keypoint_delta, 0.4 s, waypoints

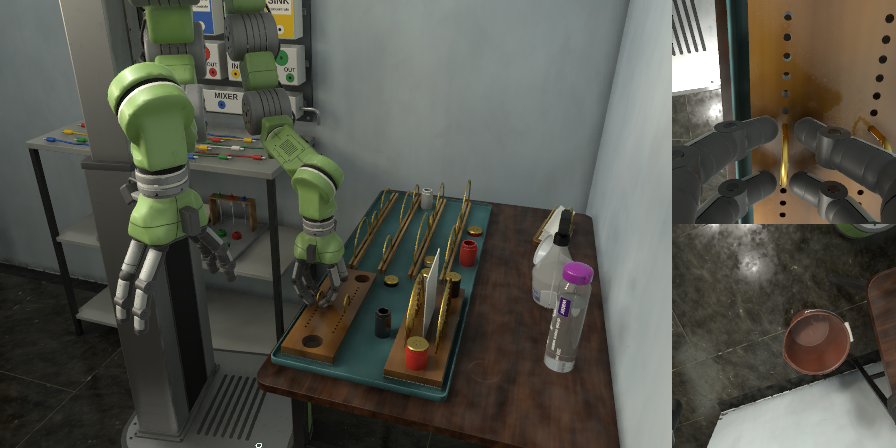R -210 424 643, 0 100 1, 61 0 79, 126, tips 18 -74 147, 18 74 147, -18 74 147, -18 -74 147. L -36 650 971, 0 100 0, 95 0 -33, 9, tips 18 13 147, 18 -11 147, -18 -12 146, -18 12 147. Base. Camera 698, 0 45 89, 100 1 0

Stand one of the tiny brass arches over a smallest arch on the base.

R500500500i500500500m500500500 L500494500506499498496499502t500502500i500496500m500497500r500503500 B500500500
